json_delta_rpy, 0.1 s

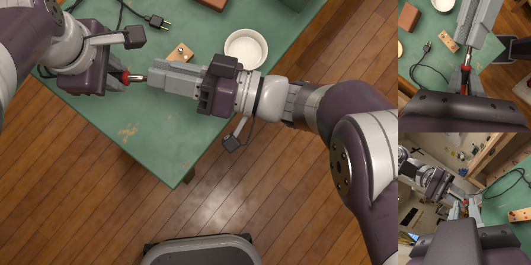R 542 25 165, 34 94 -6, 65 -28 -70, 22. L 548 94 144, -3 -25 -97, -98 18 -2, 19. Camera 339 -13 824, 16 -2 -99, -11 -99 0

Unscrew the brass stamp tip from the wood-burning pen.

{"right": {"position": {"x": 0.4, "y": -1.2, "z": -0.3}, "rotation": {"roll": 0.5, "pitch": 2.5, "yaw": -0.6}}, "left": {"position": {"x": 0.1, "y": 0.5, "z": -0.2}, "rotation": {"roll": 0.2, "pitch": 0.0, "yaw": 0.0}, "grip": 0.00}}
